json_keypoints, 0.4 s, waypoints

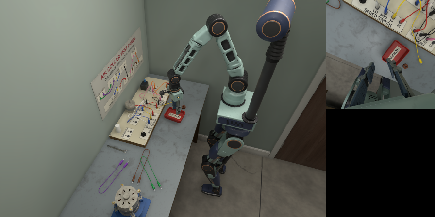R 366 108 161, -6 -5 -100, 68 -73 0, 44. Base. Camera 92 1110 1245, 24 -65 -72, -95 -32 -2
{"arm": {"points": [372.7, 113.4, 280.8, 343.9, 131.1, 161.3, 387.3, 84.1, 161.0]}, "base": [0.0, 0.0, 0.000]}

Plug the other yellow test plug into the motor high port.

{"arm": {"points": [438.2, 18.4, 240.1, 376.2, -4.4, 135.0, 425.0, -45.8, 134.7]}, "base": [0.0, 0.1, 0.000]}
